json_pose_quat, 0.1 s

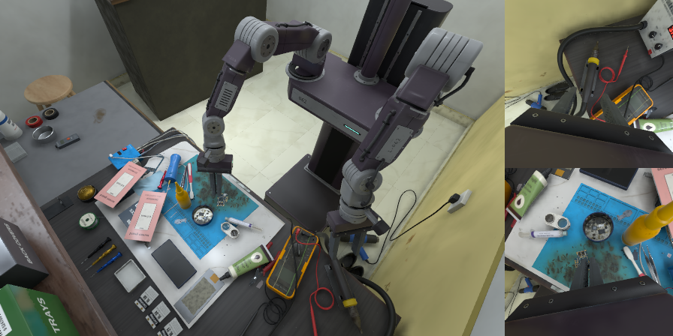R 574 -134 49, 28 24 -93, 65 -76 0, 6. L 474 299 130, 21 31 -93, 83 -56 0, 56. Camera 805 249 837, -41 -38 -83, -70 72 2
{"right": {"position": [0.574, -0.134, 0.049], "rotation": [0.067, -0.922, -0.339, -0.176], "gripper": 0.006}, "left": {"position": [0.474, 0.299, 0.130], "rotation": [0.089, -0.867, -0.459, -0.171], "gripper": 0.056}}

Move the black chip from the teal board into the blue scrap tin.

{"right": {"position": [0.590, -0.119, 0.060], "rotation": [0.070, -0.941, -0.280, -0.175], "gripper": 0.008}}
